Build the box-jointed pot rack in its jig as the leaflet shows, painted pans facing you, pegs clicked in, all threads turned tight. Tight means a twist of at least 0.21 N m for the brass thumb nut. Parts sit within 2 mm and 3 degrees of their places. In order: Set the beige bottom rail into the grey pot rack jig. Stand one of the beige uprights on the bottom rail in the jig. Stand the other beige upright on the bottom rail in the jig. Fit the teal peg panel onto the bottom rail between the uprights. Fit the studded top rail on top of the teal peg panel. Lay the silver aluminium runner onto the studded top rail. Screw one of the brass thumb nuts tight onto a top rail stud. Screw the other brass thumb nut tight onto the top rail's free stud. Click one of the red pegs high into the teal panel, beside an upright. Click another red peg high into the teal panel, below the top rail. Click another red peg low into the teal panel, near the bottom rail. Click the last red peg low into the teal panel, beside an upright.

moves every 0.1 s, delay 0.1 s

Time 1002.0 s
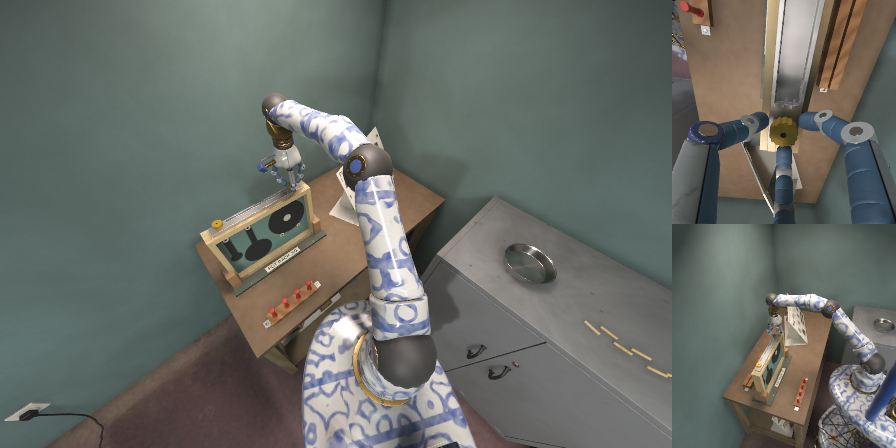C551 R460630398500600500460500591036t500474646i522513646m477513646e515568337

R500500500500448500500e505507505
R500500500500448500500
R500500500500448500500
R500499500500448499500
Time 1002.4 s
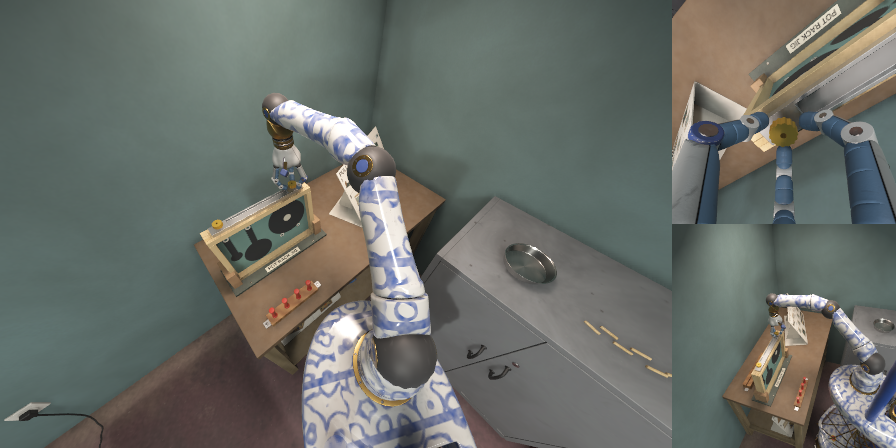C551 R460630398499600500406499534036t500474646i522513646m477513646e517570338

R500499500500448499500
R500500500500448500500e504507505
R501500500500448500500
R501500500500448500500
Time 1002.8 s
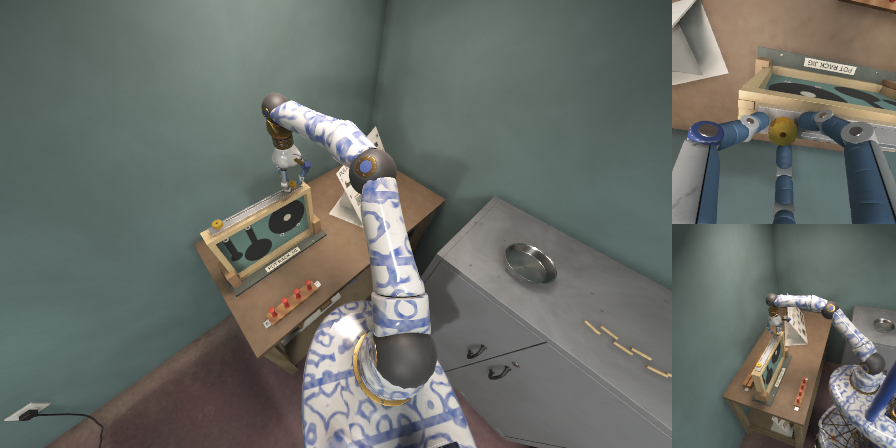C551 R460630398500600500410500456036t500474646i522513646m477513646e518573340

R499500499500448500500
R499500500500448500500
R500500500500448500500e502508506
R500500500500447500500
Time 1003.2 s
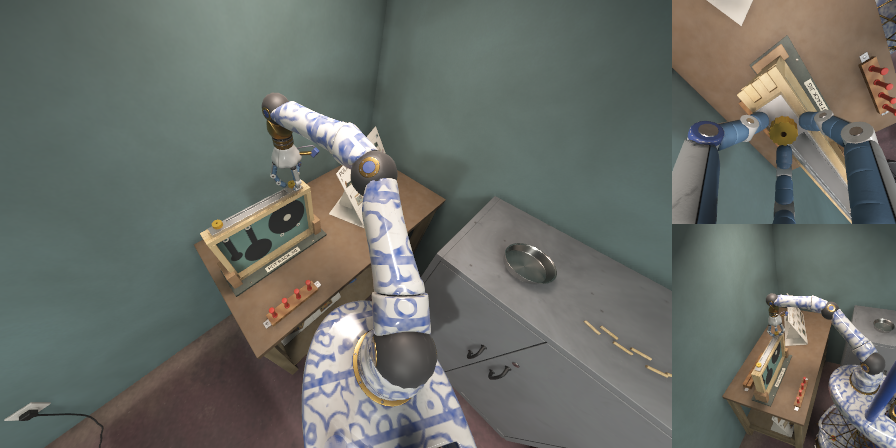C551 R460630398499600500469500405036t500474646i522513646m477513646e519575341

R501500500500447500500t500502500i498499500m502499500
R501500499500448500500t500505500i496498500m503498500
R500500500500452500500m503498500
R500499500500470500500t500505500i496498500m503498500
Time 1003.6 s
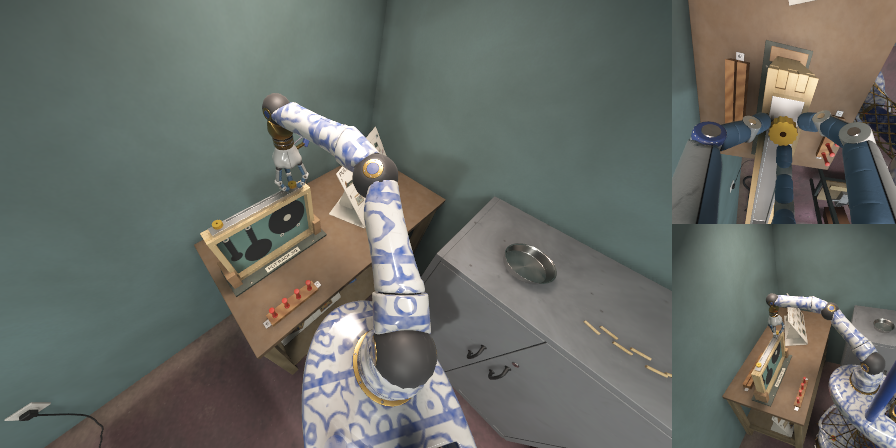C551 R460630398499600500546500411031t500477646i520512646m479512646e521577343

R500499500500493500500t500505500i496498500m504498500
R500500500500521500500t500499500i496498500m504498500e500501501
R500501500500543500500t500501500i500499500m500499500
R500501500500551500500t500506497i493496496m505496497
